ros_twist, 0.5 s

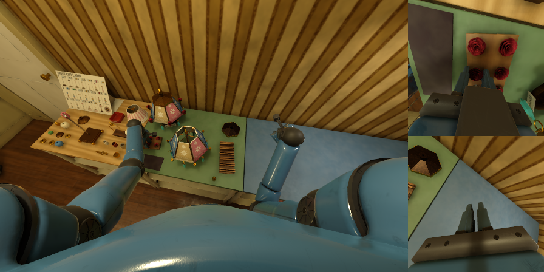R 489 -431 275, 60 -32 -74, 29 -77 57, 13. L 592 362 40, 0 0 -100, 96 -26 0, 31. Base. Camera 100 -4 884, 54 -3 -84, -6 -100 0

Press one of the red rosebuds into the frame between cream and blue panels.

right_twist: {linear: {x: 0.000, y: 0.000, z: 0.000}, angular: {x: 0.00, y: 0.00, z: 0.00}}
right_gripper: {position: 0.013}
left_twist: {linear: {x: 0.031, y: -0.134, z: 0.098}, angular: {x: 0.01, y: 0.03, z: 0.26}}
left_gripper: {position: 0.023}
cmd_vel: {linear: {x: 0.000, y: 0.000}, angular: {z: 0.000}}
